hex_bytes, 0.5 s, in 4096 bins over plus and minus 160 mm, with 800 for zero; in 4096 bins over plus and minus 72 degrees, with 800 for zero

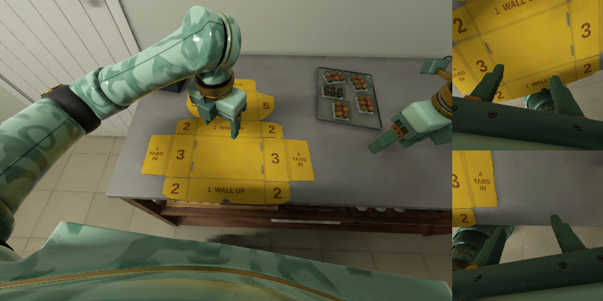R 363 351 211, -2 100 3, 98 2 20, 68. L -12 369 275, 5 100 2, 83 -3 -56, 70. Base. Head 8 61. Camera 535, 0 87 49, 100 0 0

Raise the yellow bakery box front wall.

9C52D8A2084584E485A787B4505AC57A287BCAAFF5800800800800800
